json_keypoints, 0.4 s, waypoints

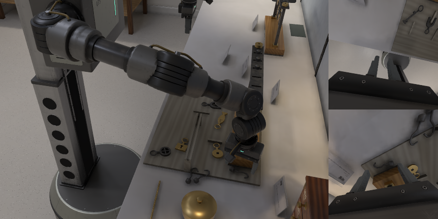R 665 -263 803, 3 13 -99, -96 28 1, 79. L 375 330 981, 0 0 -100, -1 -100 0, 24. Base. Camera 578 -1038 1647, -17 75 -64, 97 23 1
{"right": {"points": [661.6, -279.0, 921.7, 712.6, -276.7, 802.5, 617.9, -249.4, 803.2]}, "left": {"points": [375.0, 329.6, 1101.4, 375.0, 307.5, 981.4, 375.3, 351.6, 981.4]}, "base": [0.0, 0.0, 0.000]}

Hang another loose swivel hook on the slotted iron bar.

{"right": {"points": [662.6, -273.0, 883.5, 715.1, -269.7, 765.0, 620.0, -244.1, 764.5]}, "left": {"points": [374.6, 329.4, 1101.7, 374.6, 307.3, 981.7, 374.9, 351.4, 981.7]}, "base": [0.1, 0.0, 0.000]}
